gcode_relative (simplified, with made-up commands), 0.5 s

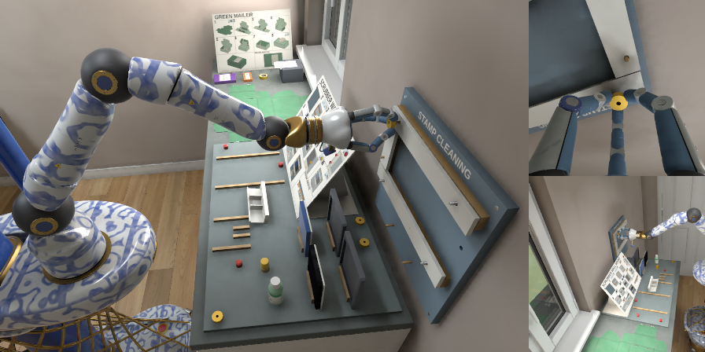R 812 63 395, 100 0 0, 0 65 76, 20, tips 0 -16 146, 16 10 146, -15 10 146. Base. Camera 514 -517 801, 3 74 -67, 100 -8 -4

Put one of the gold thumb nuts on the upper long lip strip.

G91 G1 X6.2 Y0.2 Z-0.7 A0.0 B0.0 C0.0 S4.6
